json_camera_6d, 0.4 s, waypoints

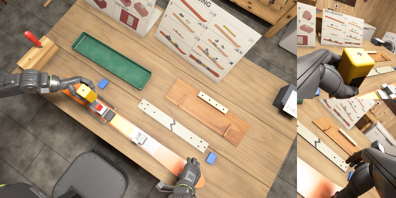R 139 276 780, -2 23 97, 58 -79 20, 74, tips 13 -4 105, 18 83 105, 3 83 106, -11 83 102, -23 81 89. L -238 -18 788, 62 65 43, -62 75 -23, 37, tips 13 -14 105, 17 -63 105, 3 -63 106, -11 -63 102, -24 -58 92. Base. Camera 972, 2 -23 -97
{"right": {"position": [0.139, 0.276, 0.780], "rotation": [-0.813, -0.570, 0.118, 0.581, -0.789, 0.200], "gripper": 0.074, "thumb": [0.013, -0.004, 0.105], "index": [0.018, 0.083, 0.105], "middle": [0.003, 0.083, 0.106], "ring": [-0.011, 0.083, 0.102], "little": [-0.023, 0.081, 0.089]}, "left": {"position": [-0.238, -0.018, 0.788], "rotation": [0.474, 0.128, -0.871, -0.623, 0.748, -0.229], "gripper": 0.037, "thumb": [0.013, -0.014, 0.105], "index": [0.017, -0.063, 0.105], "middle": [0.003, -0.063, 0.106], "ring": [-0.011, -0.063, 0.102], "little": [-0.024, -0.058, 0.092]}, "base": [0.000, 0.000, 0.000]}

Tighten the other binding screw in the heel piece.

{"right": {"position": [0.139, 0.276, 0.780], "rotation": [-0.813, -0.570, 0.118, 0.581, -0.789, 0.200], "gripper": 0.074, "thumb": [0.013, -0.004, 0.105], "index": [0.018, 0.083, 0.105], "middle": [0.003, 0.083, 0.106], "ring": [-0.011, 0.083, 0.102], "little": [-0.023, 0.083, 0.088]}, "left": {"position": [-0.238, -0.016, 0.794], "rotation": [0.474, 0.129, -0.871, -0.623, 0.749, -0.228], "gripper": 0.022, "thumb": [0.014, -0.041, 0.098], "index": [0.017, -0.049, 0.102], "middle": [0.004, -0.053, 0.103], "ring": [-0.010, -0.059, 0.101], "little": [-0.023, -0.058, 0.092]}, "base": [0.000, 0.000, 0.000]}
